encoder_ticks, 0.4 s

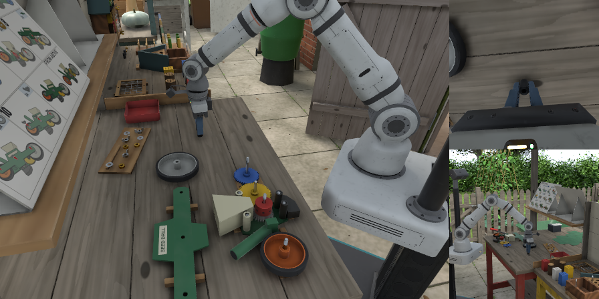R joints -13 38 92 0 50 -30, 628 130 28, 0 0 -100, 68 -74 0, 19. Torso joints 453. Base. Camera 101 865 568, 41 -71 -57, -87 -50 0
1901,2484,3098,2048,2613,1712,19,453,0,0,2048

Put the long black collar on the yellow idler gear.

1896,2431,3080,2048,2683,1716,0,453,0,0,2048
